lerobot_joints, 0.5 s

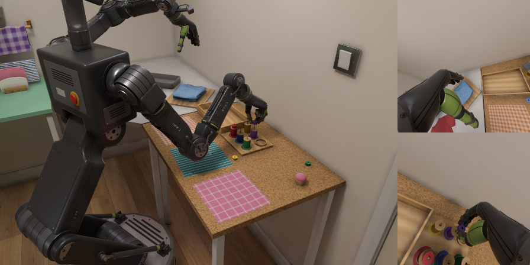R joints 25 18 7 105 -3 -98 25, 517 -388 96, 2 -2 -100, 81 -59 2, 13, tips 15 32 125, 24 59 125, 7 61 126, -11 43 58, -22 41 53. L joints 111 6 -79 88 74 -98 79, 480 -64 366, 0 0 -100, -100 0 0, 96, tips 15 12 123, 21 -106 124, 4 -106 125, -13 -107 122, -28 -104 102. Torso joints 397. Base. Camera -513 -910 731, 66 53 -52, 62 -78 -1
{"right_j1.pos": 25.4, "right_j2.pos": 17.7, "right_j3.pos": 6.8, "right_j4.pos": 104.8, "right_j5.pos": -3.4, "right_j6.pos": -97.8, "right_j7.pos": 24.8, "right_grip.pos": 14, "right_thumb_x.pos": 15.2, "right_thumb_y.pos": 31.5, "right_thumb_z.pos": 124.8, "right_index_x.pos": 23.7, "right_index_y.pos": 58.6, "right_index_z.pos": 125.5, "right_middle_x.pos": 6.7, "right_middle_y.pos": 61.0, "right_middle_z.pos": 126.0, "right_ring_x.pos": -10.5, "right_ring_y.pos": 42.6, "right_ring_z.pos": 57.9, "right_little_x.pos": -21.9, "right_little_y.pos": 40.8, "right_little_z.pos": 52.9, "left_j1.pos": 110.8, "left_j2.pos": 6.4, "left_j3.pos": -79.5, "left_j4.pos": 88.4, "left_j5.pos": 73.5, "left_j6.pos": -97.9, "left_j7.pos": 79.3, "left_grip.pos": 100, "left_thumb_x.pos": 15.1, "left_thumb_y.pos": 12.0, "left_thumb_z.pos": 123.1, "left_index_x.pos": 21.1, "left_index_y.pos": -105.7, "left_index_z.pos": 124.2, "left_middle_x.pos": 4.0, "left_middle_y.pos": -106.2, "left_middle_z.pos": 125.3, "left_ring_x.pos": -12.5, "left_ring_y.pos": -106.9, "left_ring_z.pos": 121.6, "left_little_x.pos": -28.1, "left_little_y.pos": -104.4, "left_little_z.pos": 102.2, "t1.pos": 396.8, "forward.pos": 0.0, "left.pos": 0.0, "turn_left.pos": 0.0}

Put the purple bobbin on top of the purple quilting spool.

{"right_j1.pos": 25.6, "right_j2.pos": 17.7, "right_j3.pos": 5.9, "right_j4.pos": 103.9, "right_j5.pos": -4.2, "right_j6.pos": -97.8, "right_j7.pos": 24.7, "right_grip.pos": 0, "right_thumb_x.pos": 15.2, "right_thumb_y.pos": 40.5, "right_thumb_z.pos": 122.6, "right_index_x.pos": 22.8, "right_index_y.pos": 55.8, "right_index_z.pos": 124.8, "right_middle_x.pos": 6.4, "right_middle_y.pos": 55.2, "right_middle_z.pos": 123.8, "right_ring_x.pos": -10.7, "right_ring_y.pos": 42.8, "right_ring_z.pos": 57.6, "right_little_x.pos": -21.6, "right_little_y.pos": 40.8, "right_little_z.pos": 52.9, "left_j1.pos": 110.8, "left_j2.pos": 6.5, "left_j3.pos": -79.5, "left_j4.pos": 88.4, "left_j5.pos": 73.5, "left_j6.pos": -97.9, "left_j7.pos": 79.3, "left_grip.pos": 100, "left_thumb_x.pos": 15.1, "left_thumb_y.pos": 12.0, "left_thumb_z.pos": 123.1, "left_index_x.pos": 21.1, "left_index_y.pos": -105.7, "left_index_z.pos": 124.2, "left_middle_x.pos": 4.0, "left_middle_y.pos": -106.2, "left_middle_z.pos": 125.3, "left_ring_x.pos": -12.5, "left_ring_y.pos": -106.9, "left_ring_z.pos": 121.6, "left_little_x.pos": -28.1, "left_little_y.pos": -104.4, "left_little_z.pos": 102.2, "t1.pos": 396.8, "forward.pos": 0.0, "left.pos": -0.1, "turn_left.pos": 0.0}
